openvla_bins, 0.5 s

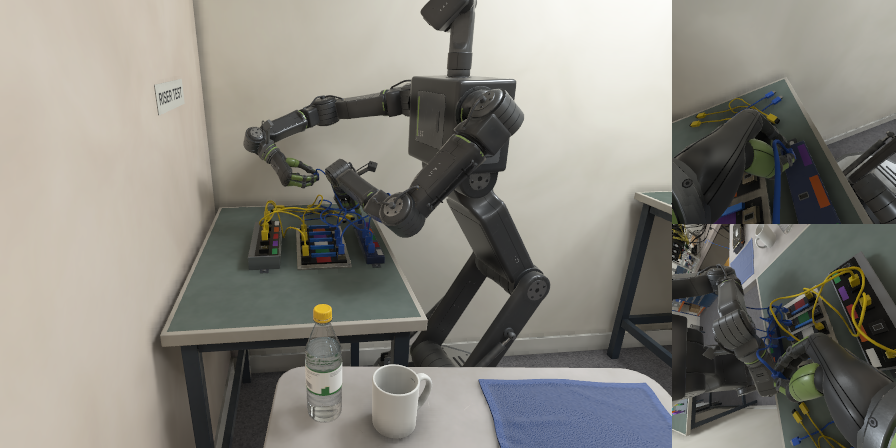R -71 -152 1416, 95 18 24, -2 85 -53, 4, tips 15 37 124, 24 56 125, 6 55 125, -10 43 56, -22 42 51. L 76 -28 1485, 35 85 40, 13 38 -92, 0, tips 16 -37 124, 16 -54 125, 6 -45 63, -10 -43 56, -22 -42 51. Base. Camera 553, -1 -94 -35

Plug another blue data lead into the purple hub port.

128 128 128 128 128 128 0 128 128 128 128 128 128 128 128 128 128 128 128 128 128 128 128 129 128 128 128 128 0 129 121 123 130 135 122 128 128 128 128 128 128 128 128 128 128 128 128
